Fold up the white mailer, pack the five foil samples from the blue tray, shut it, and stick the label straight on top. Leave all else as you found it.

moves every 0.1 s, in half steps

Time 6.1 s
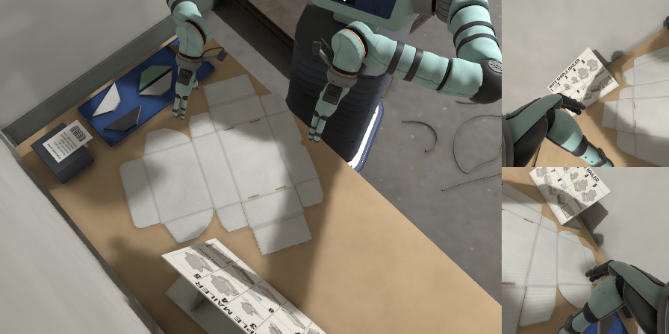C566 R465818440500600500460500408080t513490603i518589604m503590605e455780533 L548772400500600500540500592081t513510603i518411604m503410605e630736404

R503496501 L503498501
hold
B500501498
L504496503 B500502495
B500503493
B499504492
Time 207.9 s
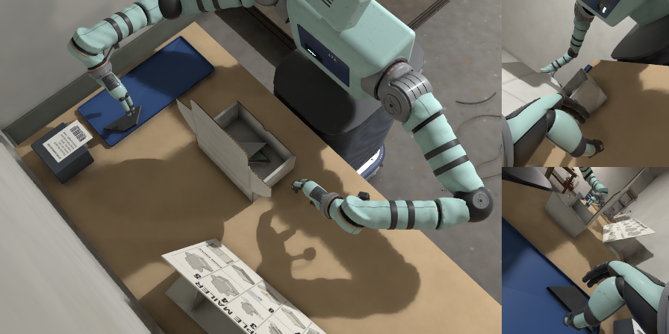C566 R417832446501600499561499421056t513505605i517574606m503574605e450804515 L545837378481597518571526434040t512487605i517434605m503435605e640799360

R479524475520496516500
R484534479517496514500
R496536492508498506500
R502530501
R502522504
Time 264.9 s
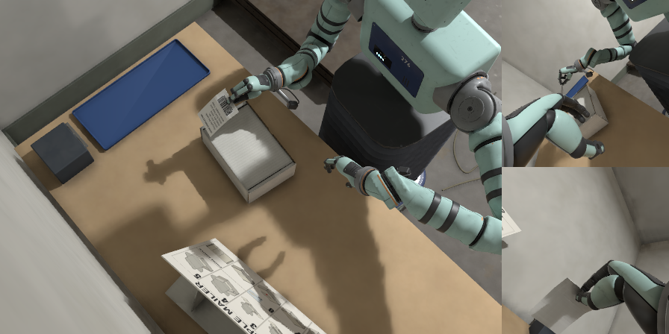C566 R494801430418541459464409481000t513538604i514546605m505538553e562843512 L562803379490599510569514429044t513489605i518432605m504433606e647767329

hold
hold
hold
hold
hold
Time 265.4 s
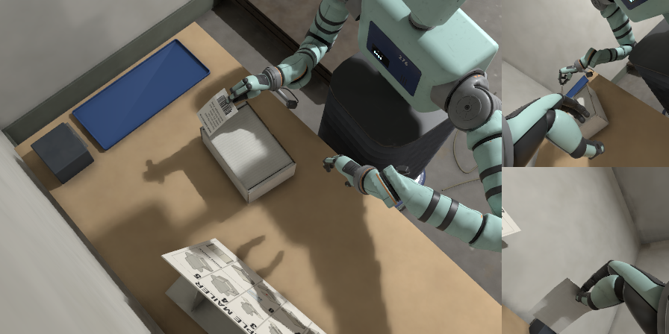C566 R494801430418541459464409481000t513538604i514546605m505538553e562843511 L562803379490599510570514430044t513489605i518432605m504433606e648766329

hold
R529502480493496496500e493500496 L451506508497504498500
R559506456486490492500e488500493 L405514510493508496500
R559512452486490492500e485498491 L385516512492508493500
R547514461488492493500e495500490 L385516512492508493500
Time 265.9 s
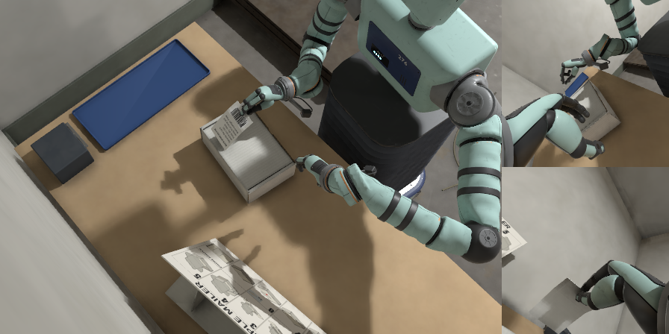C566 R503803422422541452460409486000t513538604i514546605m505538553e560843510 L545806380494600507567509426044t513489605i518432605m504433606e627773329

R530514481e505500496 L388516514491508495500
R514514497 L390514515492508498500
R503508502 L388514514492508498500
R502502501500498500500 L396514514492508498500
L435508510494506499500
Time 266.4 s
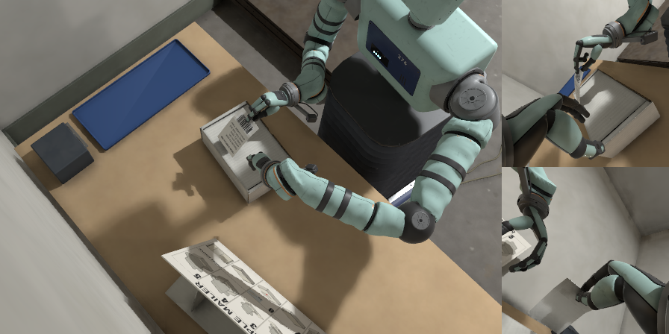C566 R507806419424541449459410488000t513538604i514546605m505538553e561843510 L515812384501600501560501420044t513489605i518432605m504433606e596776340

L479500504
L500496500
hold
hold
R499498502
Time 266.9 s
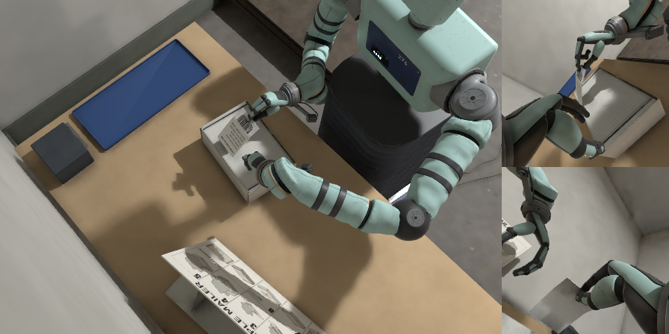C566 R507806419424541449459410488000t513538604i514546605m505538553e561843510 L513812384500600500559500419044t513489605i518432605m504433606e593776342

R496498502
hold
hold
hold
R502512501
R501524503498498499500
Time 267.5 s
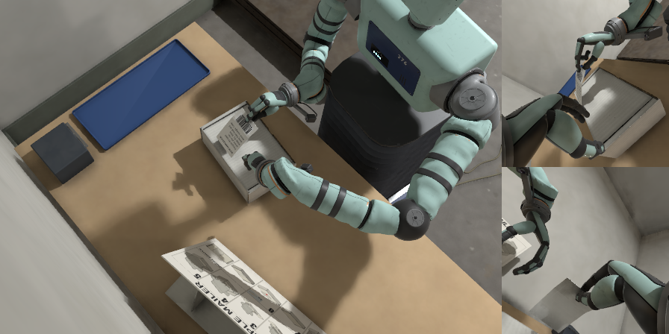C566 R507806419424541449459410488000t513538604i514546605m505538553e561843511 L513812384500600500559500419044t513489605i518432605m504433606e593776342

R501522503
R503518502 L499498506
R509520505 L482504529
R515522509 L465510554
R516524512 L456514565
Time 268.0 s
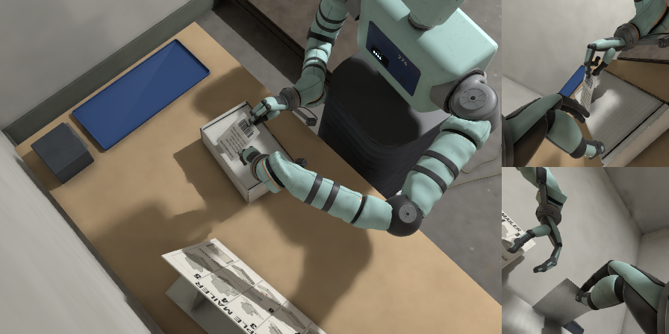C566 R508814420425541448459410488000t513538604i514546605m505538553e564843515 L509814389501600500559500419044t513489605i518432605m504433606e588777346

R513526513 L457512563
R511526509 L474506538
R510524506e502498513 L493500515
R511522504t502508497e500498512
R509522505
